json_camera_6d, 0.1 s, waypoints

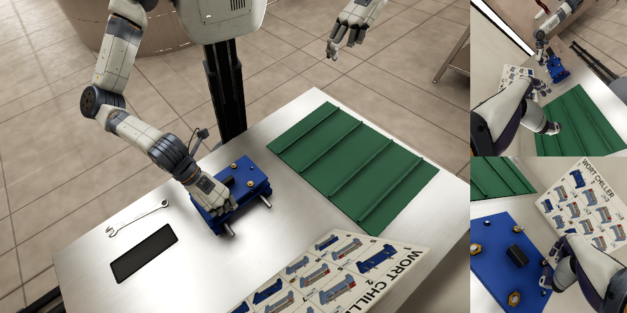R -41 134 700, 10 57 81, 83 41 -39, 14, tips 17 27 107, 17 67 108, 7 44 74, -10 40 65, -22 39 58. L 285 -288 652, 10 57 82, 77 -56 29, 70, tips 15 -5 125, 24 -89 125, 6 -89 125, -10 -40 66, -22 -40 59. Base. Camera 745, -10 -57 -82
{"right": {"position": [-0.041, 0.134, 0.700], "rotation": [0.552, -0.714, 0.431, 0.828, 0.405, -0.388], "gripper": 0.014, "thumb": [0.017, 0.027, 0.107], "index": [0.017, 0.067, 0.108], "middle": [0.007, 0.044, 0.074], "ring": [-0.010, 0.040, 0.065], "little": [-0.022, 0.039, 0.058]}, "left": {"position": [0.285, -0.288, 0.652], "rotation": [-0.624, -0.601, 0.500, 0.775, -0.560, 0.293], "gripper": 0.070, "thumb": [0.015, -0.005, 0.125], "index": [0.024, -0.089, 0.125], "middle": [0.006, -0.089, 0.125], "ring": [-0.010, -0.040, 0.066], "little": [-0.022, -0.040, 0.059]}, "base": [0.000, 0.000, 0.000]}

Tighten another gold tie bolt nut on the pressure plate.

{"right": {"position": [-0.064, 0.097, 0.695], "rotation": [0.545, -0.718, 0.434, 0.832, 0.398, -0.387], "gripper": 0.014, "thumb": [0.017, 0.027, 0.107], "index": [0.017, 0.067, 0.108], "middle": [0.007, 0.044, 0.074], "ring": [-0.010, 0.040, 0.065], "little": [-0.021, 0.039, 0.059]}, "left": {"position": [0.285, -0.288, 0.653], "rotation": [-0.623, -0.600, 0.502, 0.774, -0.563, 0.288], "gripper": 0.071, "thumb": [0.015, -0.005, 0.125], "index": [0.024, -0.090, 0.125], "middle": [0.006, -0.090, 0.125], "ring": [-0.010, -0.040, 0.066], "little": [-0.022, -0.040, 0.059]}, "base": [0.000, 0.000, 0.000]}
